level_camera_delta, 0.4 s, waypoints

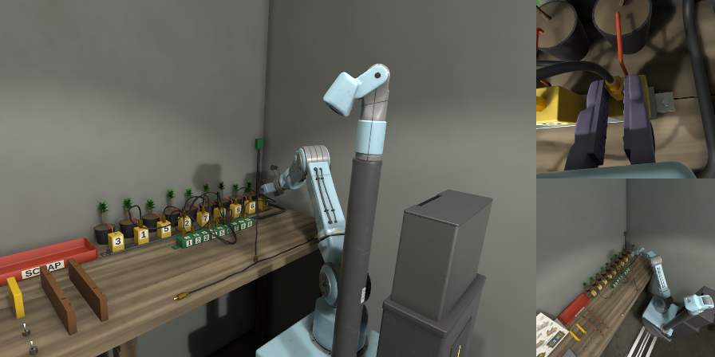R 8 414 1482, -64 51 57, 67 0 75, 13. Base. Camera 510, 1 23 97, 100 -5 0

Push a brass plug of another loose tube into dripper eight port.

R501518501501501499487 B500500500
